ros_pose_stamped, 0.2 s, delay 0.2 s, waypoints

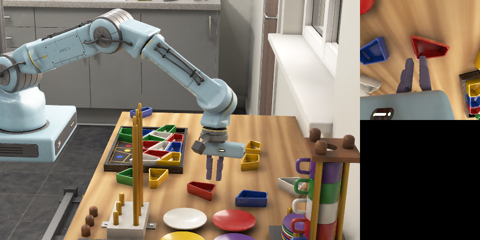R 646 -337 55, -4 -18 -98, -98 20 1, 13. Base. Camera 633 -1724 678, -5 94 -33, 100 5 1
pose: {position: {x: 0.6463, y: -0.3370, z: 0.0545}, orientation: {x: 0.629, y: -0.772, z: 0.056, w: 0.073}}
gripper: {position: 0.0130}
base: {forward: 0.0000, left: 0.0000, turn_left: 0.000}

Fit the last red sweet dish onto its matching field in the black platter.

pose: {position: {x: 0.6500, y: -0.3428, z: 0.0527}, orientation: {x: 0.629, y: -0.772, z: 0.058, w: 0.074}}
gripper: {position: 0.0132}
base: {forward: 0.0000, left: -0.0005, turn_left: 0.000}
